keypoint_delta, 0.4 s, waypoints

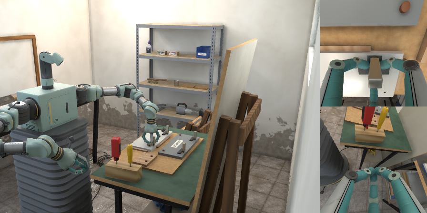R -344 677 1246, 53 67 52, 64 9 -77, 0, tips 0 -5 145, 5 7 148, -8 5 149. L -49 821 1836, 0 100 0, 8 0 -100, 25, tips 0 21 132, 17 -8 131, -18 -10 132. Base. Camera 859, 0 29 96, 100 -1 0

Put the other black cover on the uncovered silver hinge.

R500500500t500500500i495495497m507498496 L505505498498499514500500486t500498499i497500498m505502498 B500500500
